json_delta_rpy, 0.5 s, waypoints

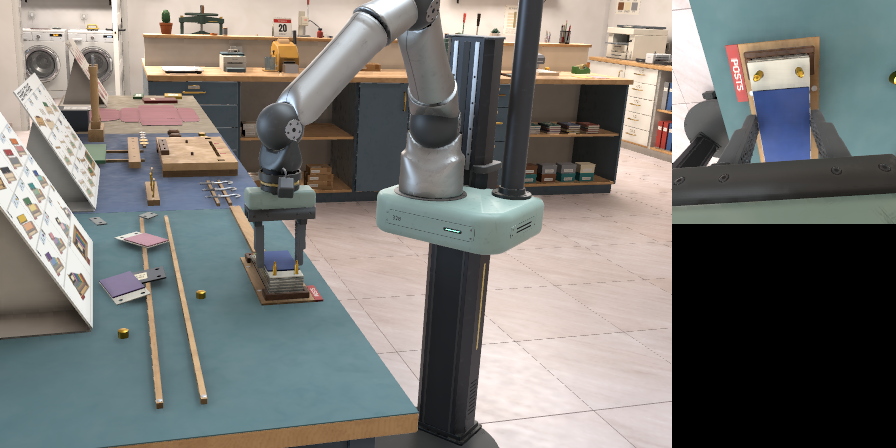R 608 37 51, -1 1 -100, 79 -62 -1, 55. Camera 1545 837 471, -78 -57 -28, -60 80 4

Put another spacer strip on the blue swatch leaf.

{"arm": {"position": {"x": -2.6, "y": -9.2, "z": 12.3}, "rotation": {"roll": -0.1, "pitch": -0.5, "yaw": 1.2}, "grip": 0.59}}
